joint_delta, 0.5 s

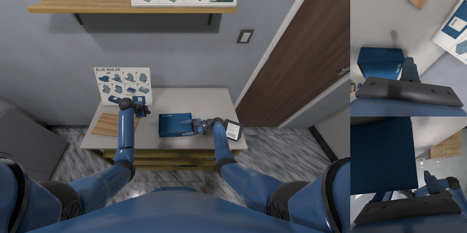R joints 7 19 59 -106 96 73, 522 -55 887, -4 97 -25, -100 -5 -5, 79. L joints 4 16 97 19 -89 -84, 617 185 941, 42 -29 -86, 90 18 38, 0. Torso joints 713. Base. Head 0 55. Camera 101 0 1628, 57 0 -82, 0 -100 0

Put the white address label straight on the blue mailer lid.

R512460624489496563497 L500499502500499500500 B500500500 E500500
